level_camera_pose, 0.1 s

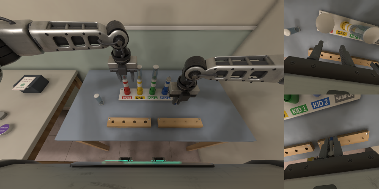R 171 411 249, 0 100 0, 100 0 -1, 12. L -76 339 335, 0 100 8, 100 0 0, 47. Base. Head 0 54. Camera 537, 0 81 58, 100 0 0
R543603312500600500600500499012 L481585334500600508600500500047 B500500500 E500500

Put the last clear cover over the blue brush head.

R542597321500600500600500499006 L469589332500599511600500500047
